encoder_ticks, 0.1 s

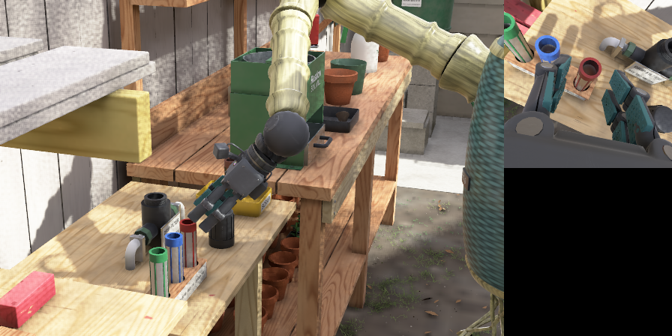R joints 117 23 58 124 -125 -70 -67, 704 21 156, 68 -2 -73, -3 -100 0, 54. Torso joints 655. Camera 504 1356 731, 8 -94 -34, -100 -8 1
3378,2306,2711,3454,625,1248,1282,54,655

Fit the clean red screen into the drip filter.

3373,2306,2705,3448,617,1254,1282,54,655
